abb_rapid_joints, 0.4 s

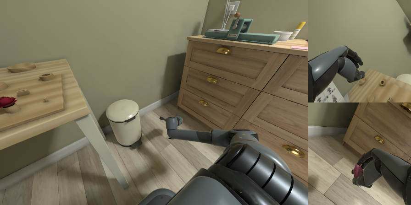R joints 4 61 -40 95 4 -77 124, 486 -510 223, 14 -17 -98, 22 -95 20, 39, tips 17 18 123, 26 73 125, 6 74 125, -14 42 56. L joints 113 91 -46 119 95 -70 45, 457 124 985, 53 -24 -82, -74 35 -58, 19, tips 17 -29 123, 25 -65 124, 6 -65 124, -13 -40 67. Torso joints 136. Base. Head -34 39. Camera 121 -48 903, 65 -44 -62, -56 -83 0
T_ROB_R: MoveAbsJ [3.9,61.2,-40.1,94.7,4.0,-76.9,123.7], vmax, fine, tool0;
T_ROB_R: g_MoveTo 39.2;
T_ROB_R: Set_thumb [17.0,17.7,123.3];
T_ROB_R: Set_index [25.9,72.5,124.6];
T_ROB_R: Set_middle [5.6,74.2,124.6];
T_ROB_R: Set_ring [-13.5,42.5,56.3];
T_ROB_L: MoveAbsJ [112.6,90.5,-45.9,118.8,95.5,-69.7,45.1], vmax, fine, tool0;
T_ROB_L: g_MoveTo 19.3;
T_ROB_L: Set_thumb [16.7,-29.2,123.2];
T_ROB_L: Set_index [25.2,-65.0,124.1];
T_ROB_L: Set_middle [5.6,-65.1,124.4];
T_ROB_L: Set_ring [-13.1,-40.1,66.6];
Set_torso [136.3];
Set_base [0.0,0.0,0.0];
Set_head [-33.9,38.6];

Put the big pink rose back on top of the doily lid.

T_ROB_R: MoveAbsJ [8.8,69.5,-39.1,104.9,10.4,-79.9,106.1], vmax, fine, tool0;
T_ROB_R: g_MoveTo 24.6;
T_ROB_R: Set_thumb [17.9,32.8,120.4];
T_ROB_R: Set_index [25.0,66.1,123.4];
T_ROB_R: Set_middle [5.6,65.6,122.4];
T_ROB_R: Set_ring [-13.4,42.5,56.2];
T_ROB_L: MoveAbsJ [112.6,90.4,-45.9,118.6,95.5,-69.8,45.1], vmax, fine, tool0;
T_ROB_L: g_MoveTo 18.9;
T_ROB_L: Set_thumb [16.7,-29.1,123.2];
T_ROB_L: Set_index [25.0,-65.0,124.1];
T_ROB_L: Set_ring [-13.1,-40.1,66.7];
